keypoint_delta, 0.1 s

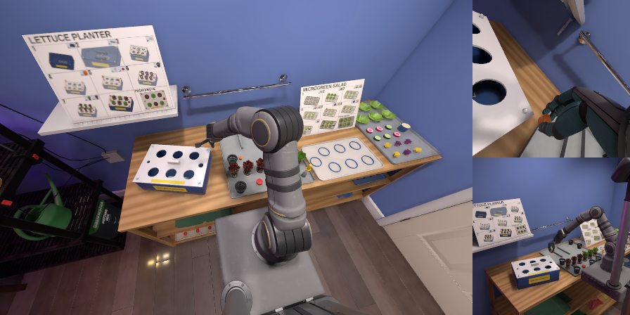R -122 620 522, 0 100 0, -28 0 96, 11, tips 13 26 105, 20 50 106, 5 50 105. Base. Head -13 55. Camera 1521, 0 82 58, 100 0 0

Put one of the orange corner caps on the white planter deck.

R469510495497501511500501488t501509497i499495498m500497499 B500500500
